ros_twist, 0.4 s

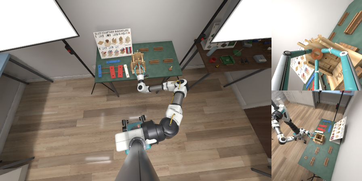R 722 -186 125, 99 -11 -1, -1 0 -100, 40, tips 0 -26 199, 23 13 199, -23 14 199. Base. Camera 100 -20 996, 35 -7 -93, -21 -98 0

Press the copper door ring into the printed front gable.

twist: {linear: {x: 0.009, y: 0.000, z: 0.000}, angular: {x: 0.00, y: 0.00, z: 0.00}}
gripper: {position: 0.026}
thumb: {thumb_x: 0.000, thumb_y: -0.005, thumb_z: 0.003}
index: {index_x: 0.005, index_y: 0.004, index_z: 0.001}
middle: {middle_x: -0.005, middle_y: 0.002, middle_z: 0.002}
cmd_vel: {linear: {x: 0.000, y: 0.000}, angular: {z: 0.000}}
